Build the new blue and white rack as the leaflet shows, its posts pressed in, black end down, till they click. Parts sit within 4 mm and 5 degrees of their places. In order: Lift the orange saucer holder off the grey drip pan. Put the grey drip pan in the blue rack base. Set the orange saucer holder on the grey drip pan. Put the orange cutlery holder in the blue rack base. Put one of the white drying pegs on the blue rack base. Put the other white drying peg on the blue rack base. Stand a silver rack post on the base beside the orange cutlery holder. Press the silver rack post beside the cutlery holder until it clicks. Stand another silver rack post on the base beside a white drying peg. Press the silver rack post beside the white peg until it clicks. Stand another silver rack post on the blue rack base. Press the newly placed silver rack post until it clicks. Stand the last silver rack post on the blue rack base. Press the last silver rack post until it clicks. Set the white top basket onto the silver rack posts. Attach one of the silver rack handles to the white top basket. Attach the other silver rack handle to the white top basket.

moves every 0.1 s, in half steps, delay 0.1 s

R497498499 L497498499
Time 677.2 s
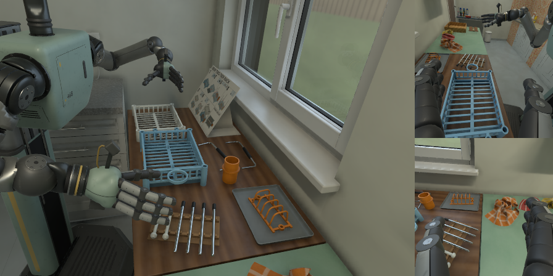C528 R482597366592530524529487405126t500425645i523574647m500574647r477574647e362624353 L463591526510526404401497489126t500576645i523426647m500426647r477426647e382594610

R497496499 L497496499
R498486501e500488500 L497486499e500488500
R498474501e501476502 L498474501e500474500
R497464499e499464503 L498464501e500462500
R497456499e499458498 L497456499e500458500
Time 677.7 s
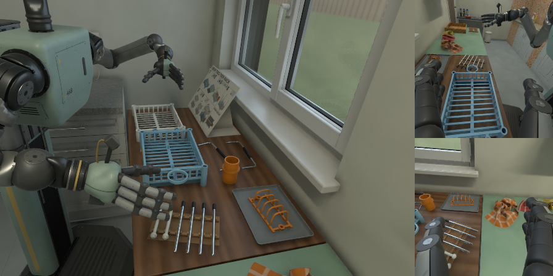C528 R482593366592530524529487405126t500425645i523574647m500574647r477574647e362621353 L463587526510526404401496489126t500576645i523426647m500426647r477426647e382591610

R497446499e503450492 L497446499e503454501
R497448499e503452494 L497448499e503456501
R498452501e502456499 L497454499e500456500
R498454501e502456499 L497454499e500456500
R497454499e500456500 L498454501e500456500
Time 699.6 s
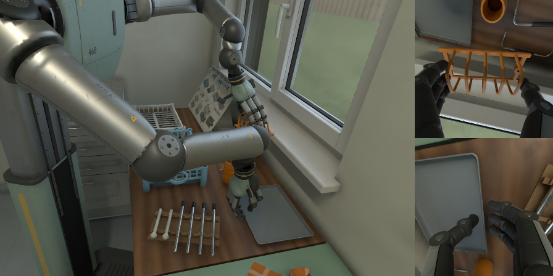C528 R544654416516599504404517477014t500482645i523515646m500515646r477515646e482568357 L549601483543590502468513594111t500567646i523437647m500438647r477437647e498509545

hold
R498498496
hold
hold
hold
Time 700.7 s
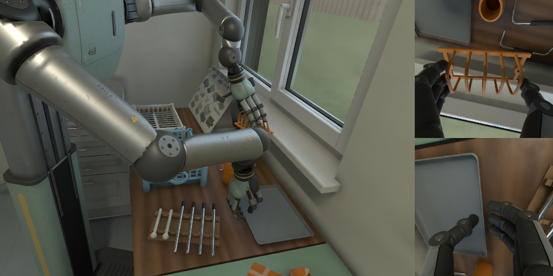C528 R544655415517599504404517477014t500482645i523515646m500515646r477515646e483569358 L549600483543590502468513594111t500567646i523437647m500438647r477437647e497509546

R509532504502498499500
R508540503
R504538500
R503532501 Lm500509501
R502526499
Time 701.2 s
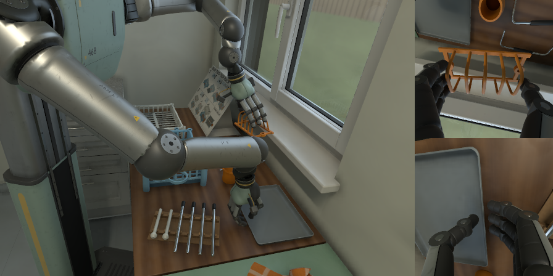C528 R546663416517599505404517476014t500482645i523515646m500515646r477515646e482570362 L549600483543590502468513594111t500567646i523437647m500438647r477437647e497509546

hold
R498504496i500501501m500501501r500501501
Rt500503500i500499501m500499501r500499501
Rt500504500i500497501m500497501r500497501
Rt500504500i500497501m500497501r500497501
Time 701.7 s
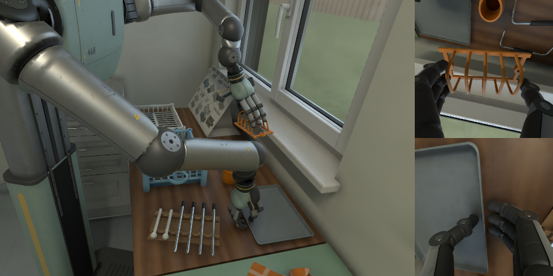C528 R546666417517598505404517476013t500483645i523514646m500514646r477514646e482570364 L548600483543590502468513594111t500567646i523437647m500438647r477437647e497509546

Rt500504501i500496501m500496501r500496501
Rt500504500i500496500m500496500r500496500
Rt500505500i500496500m500496500r500496500
Rt500505500i500498500m500495500r500495500
Rt500505500i500500499m500500499r500499500
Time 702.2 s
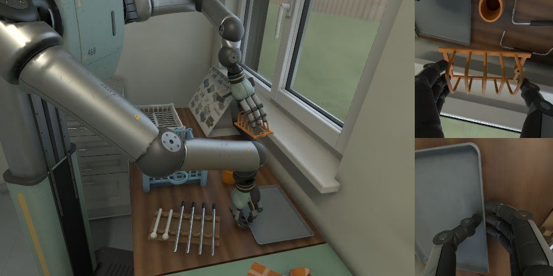C528 R547666417517598505404518476004t500487645i523509647m500509647r477509647e482570364 L548600483543590502468513594111t500567646i523437647m500438647r477437647e497509546

Rt500506500i500500499m500500499r500500499
Rt500502499i500498499m500498499r500498499
Rt500517491i500490496m500489496r500489495
Rt500530480i500482492m500481491r500481491
Rt500538471i500476488m500476487r500476487
Rt500535474i500478489m500477488r500477488
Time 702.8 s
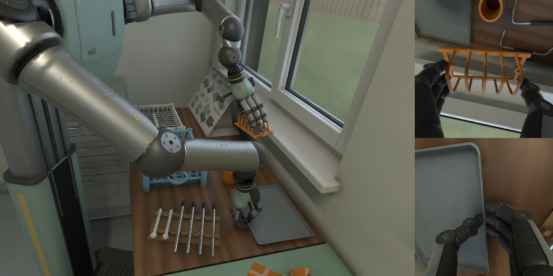C528 R547666417518598505405518476000t500492644i523508646m500508646r477507646e482570363 L548600483543590502468513594111t500567646i523437647m500438647r477437647e497509546

R495496498500500500500
R495482498501500497500t500534475
R495470498502500495500
R496466497503500492500
R496468500503502492500
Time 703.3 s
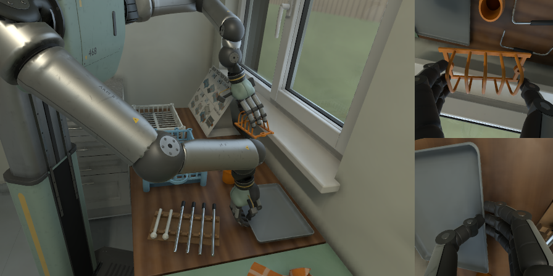C528 R547662417520598505405520476000t500493643i523507646m500507646r477507646e482570361 L549600483543590502468513594111t500567646i523437647m500438647r477437647e497509546

R495468498503500492500
R496476500503500492500
R496488497
hold
hold
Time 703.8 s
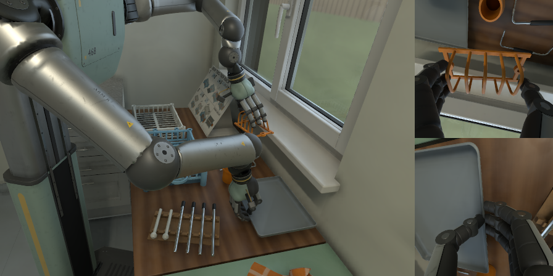C528 R546657416525597506406526477000t500493643i523507646m500507646r477507646e480571355 L549600483543590502468513594111t500567646i523437647m500438647r477437647e497509546

hold
hold
hold
R501498497
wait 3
R491472496504498498500
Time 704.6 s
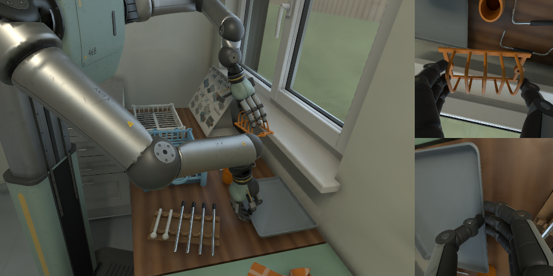C528 R547657416525597506406526477000t500493643i523507646m500507646r477507646e481570355 L549600483543590502468513594111t500567646i523437647m500438647r477437647e497509546

R480450492506494499500
R459444483511490499500 L496496497
R437454474512486498500
R418464468512484498500
R406468466510484497500e443512421
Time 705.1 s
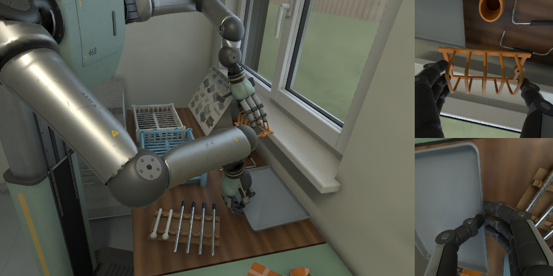C528 R537646413525596515409529471000t500493643i523507646m500507646r477507646e477570343 L549600483543590502468513594111t500567646i523437647m500438647r477437647e497509546

R398470468506486499500
R400468473504488500500
R399466476502490499500e466484443
R405466477500494500500e488460446
R416466478500496500500e500448453
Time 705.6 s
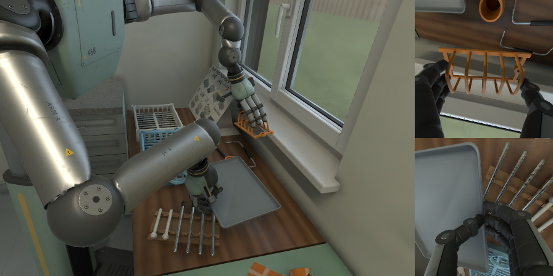C528 R510638405524595521413531462000t500493643i523507646m500507646r477507646e463570324 L548600483543590502468513594111t500567646i523437647m500438647r477437647e497509546

R432470481501496502500e507448461
R460482489e505468479
R487494498e503488494
hold
hold
